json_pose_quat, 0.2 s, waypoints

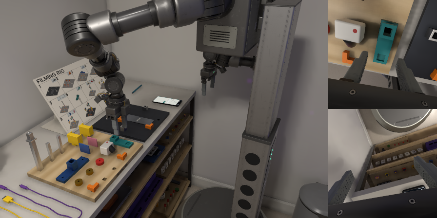R 226 -222 97, 0 0 -100, 0 100 0, 110. L 395 332 97, -4 4 -100, 10 -99 -4, 52. Base. Camera -258 1043 703, 46 -75 -48, -86 -51 -2
{"right": {"position": [0.226, -0.222, 0.097], "rotation": [0.000, 0.000, -1.000, -0.001], "gripper": 0.110}, "left": {"position": [0.395, 0.332, 0.097], "rotation": [0.019, -0.998, -0.052, 0.019], "gripper": 0.052}, "base": [0.000, 0.000, 0.000]}

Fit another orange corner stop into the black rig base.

{"right": {"rotation": [0.000, 0.000, -1.000, 0.000]}, "left": {"position": [0.357, 0.373, 0.101], "rotation": [-0.001, -0.999, -0.051, 0.000]}}
